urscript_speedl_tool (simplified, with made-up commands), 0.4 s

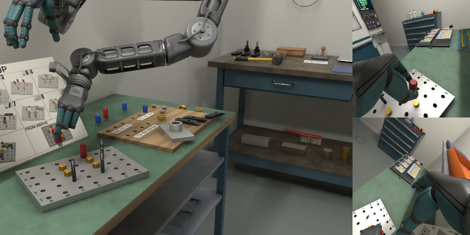R -317 101 850, 0 100 0, -38 0 -93, 96, tips 15 -12 123, 21 106 124, 4 106 125, -13 107 122. L -310 350 890, -32 92 -24, -28 15 95, 6, tips 15 -31 124, 16 -61 125, 7 -45 63, -11 -43 56. Base. Camera 471, 0 32 95, 100 -1 0

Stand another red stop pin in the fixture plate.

right: speedl(in_tool([0.000, 0.000, 0.000, 0.00, 0.00, 0.00]), a=5)
right: rq_move(0)
right: set_thumb([0.000, 0.000, 0.000])
right: set_index([0.000, 0.000, 0.000])
right: set_middle([0.000, 0.000, 0.000])
right: set_ring([0.000, 0.000, 0.000])
left: speedl(in_tool([0.016, -0.035, 0.121, -0.25, 0.49, -0.24]), a=5)
left: rq_move(255)
left: set_thumb([0.000, 0.000, 0.000])
left: set_index([0.000, 0.000, 0.000])
left: set_middle([0.000, 0.000, 0.000])
left: set_ring([0.000, 0.000, 0.000])
set_base([0.000, 0.000, 0.000])
